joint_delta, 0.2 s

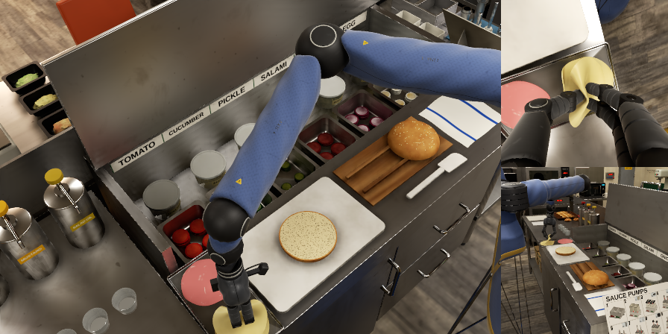R joints 95 -1 -108 87 -67 9 51, 691 250 168, -7 9 -99, -62 78 11, 0, tips 0 -11 175, 15 11 177, -15 11 177. Torso joints 792. Base. Camera 379 702 1369, 30 -57 -77, -92 -39 -7

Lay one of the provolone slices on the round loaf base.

R519514517531477501536500t500504499i500497499m500496499 B500500500
